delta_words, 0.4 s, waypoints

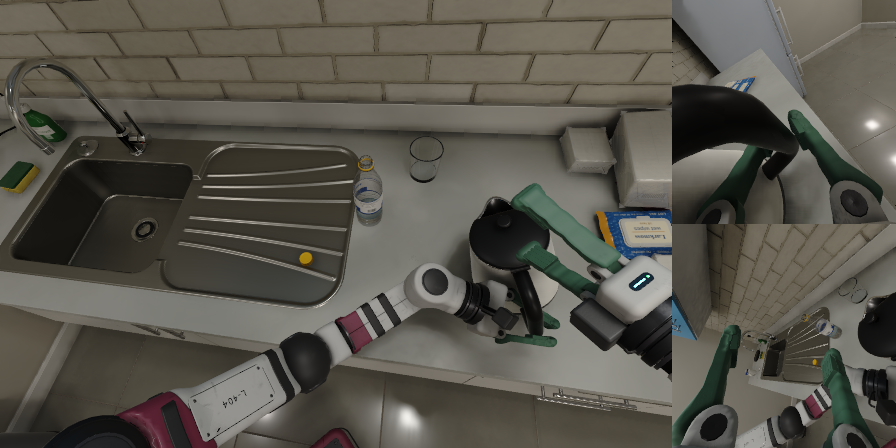R 170 349 184, -48 23 85, 32 95 -7, 100. L 277 626 139, 91 28 -32, -37 18 -91, 12. Camera 741, -10 86 51, 99 12 0

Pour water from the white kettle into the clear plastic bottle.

R left 1 away 1 tipaway 0 open 1 L left 1 down 17 near 8 tipnear 2 cw 2 tipleft 7 close 12
